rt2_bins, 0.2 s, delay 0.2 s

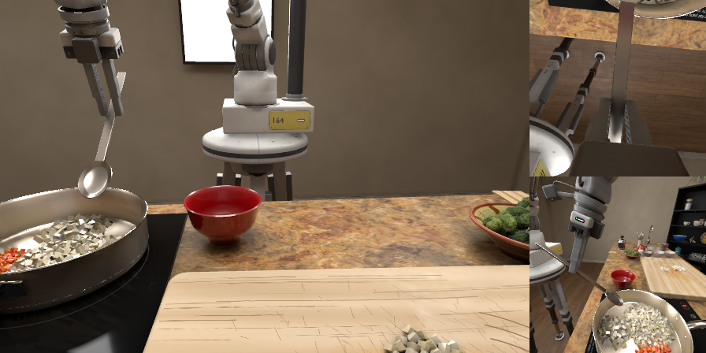R 410 -295 1121, -33 0 -94, 0 -100 0, 15. Camera 1058 -66 1206, -94 9 -33, 9 100 1

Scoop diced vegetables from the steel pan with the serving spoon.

0 130 128 121 128 128 128 255
